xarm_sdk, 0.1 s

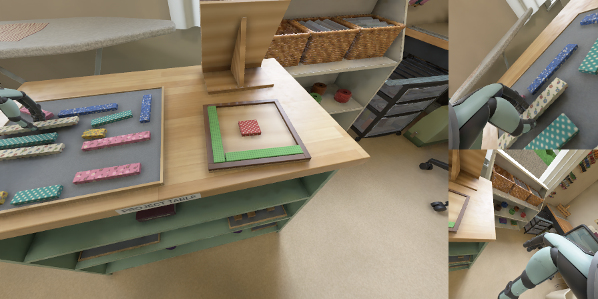R 405 -333 985, -1 10 -99, 82 -56 -7, 81, tips 13 -10 103, 18 89 104, 3 90 105. L 647 469 810, 0 0 -100, -97 -24 0, 20, tips 13 -23 104, 18 -55 105, 3 -55 106. Base. Camera 325 0 1091, 64 0 -77, 0 -100 0
right.set_servo_cartesian([405.3, -333.5, 984.8, -176.2, -4.5, 55.2])
right.set_gripper_position(850)
right.move_thumb(12.6, -10.3, 103.3)
right.move_index(17.8, 89.0, 104.3)
right.move_middle(3.4, 89.6, 105.3)
left.set_servo_cartesian([646.8, 469.4, 809.6, 179.9, -0.2, -76.2])
left.set_gripper_position(209)
left.move_thumb(13.2, -23.0, 104.3)
left.move_index(17.9, -55.3, 105.4)
left.move_middle(3.1, -55.4, 105.6)
base.move(0.0, 0.0, 0.0)

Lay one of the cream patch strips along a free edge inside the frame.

right.set_servo_cartesian([405.1, -333.5, 985.0, -176.2, -4.5, 55.2])
left.set_servo_cartesian([646.8, 458.9, 828.8, 180.0, 0.3, -78.2])
left.set_gripper_position(54)
left.move_thumb(14.1, -34.6, 101.0)
left.move_index(17.6, -48.3, 103.6)
left.move_middle(3.3, -50.7, 103.8)
base.move(-0.2, 0.0, 0.0)
